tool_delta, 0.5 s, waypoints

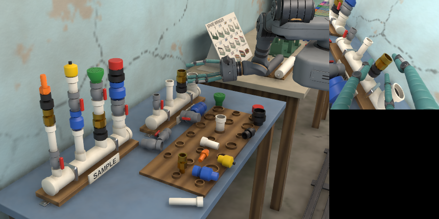R 112 568 1548, -99 15 5, -14 -98 12, 67. Base. Camera 1504, 0 43 90, 100 0 0

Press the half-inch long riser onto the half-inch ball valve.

R604568460549479510500 B500500500
